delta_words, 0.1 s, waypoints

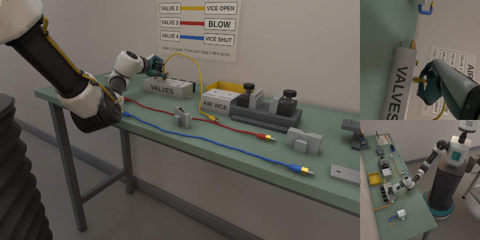R -58 252 1015, 82 45 35, -30 -18 94, 0, tips 12 36 105, 18 59 109, 6 45 62, -10 43 56, -22 42 51. Base. Camera 1181, 0 41 91, 100 0 0

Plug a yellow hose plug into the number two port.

R right 2 down 21 near 3 tipnear 2 open 1t509522485i505476482m500500501r500500500l500500500 B500500500
